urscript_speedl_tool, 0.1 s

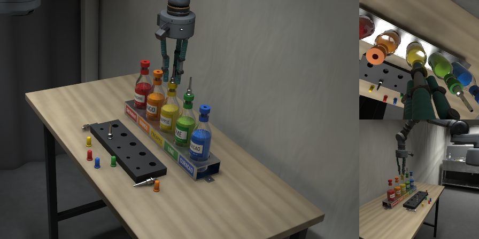R 37 654 1417, 1 100 -1, 98 -1 22, 27. Camera 883, 4 49 87, 100 -9 0

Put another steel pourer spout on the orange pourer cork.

speedl(in_tool([-0.001, 0.000, -0.083, 0.00, 0.00, 0.00]), a=5)
rq_move(200)
